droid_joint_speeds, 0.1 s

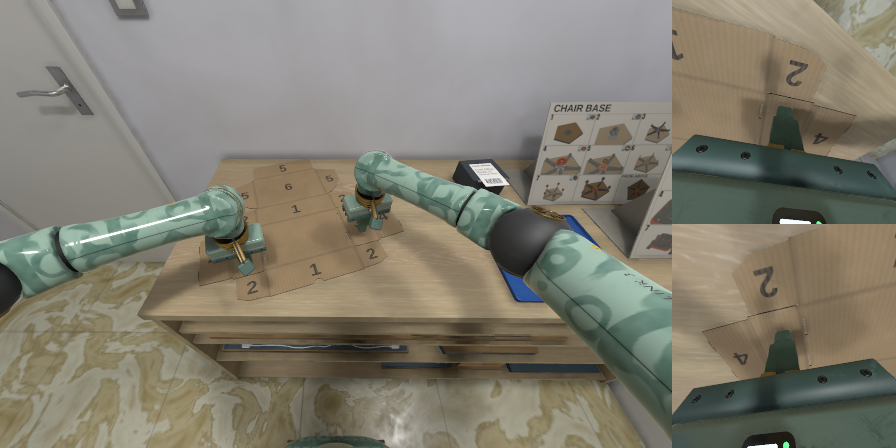R joints 78 8 -79 53 92 -91 53, 620 -71 47, 12 4 -99, -32 95 0, 0. L joints 72 43 -82 101 90 -98 108, 502 214 50, 14 4 -99, -32 95 0, 0. Torso joints 291. Base. Head 0 48. Camera 164 0 564, 67 0 -74, 0 -100 0

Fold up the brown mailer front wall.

[-0.09, -0.33, 0.04, -0.75, -0.17, 0.35, -0.51, 1.00, -0.21, -0.09, -0.02, -0.20, -0.29, 0.24, -0.15, 1.00, 0.000, 0.000, 0.000, 0.00, 0.00, 0.00]
